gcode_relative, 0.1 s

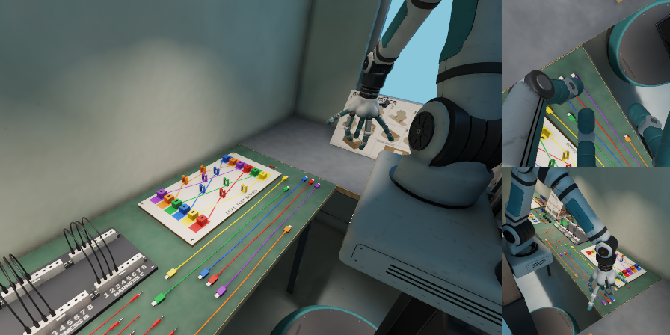R 258 -403 986, 0 0 -100, 0 100 0, 46, tips 0 -18 147, 113 -36 129, 33 45 152, -11 15 146, -113 -36 129. Base. Camera 162 532 1367, 41 -74 -54, -85 -52 7

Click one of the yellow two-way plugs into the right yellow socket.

G91 G1 X0.0 Y0.0 Z0.0 A0.0 B0.0 C0.0 S54.1
M100 (middle) 2.1 3.3 -0.5
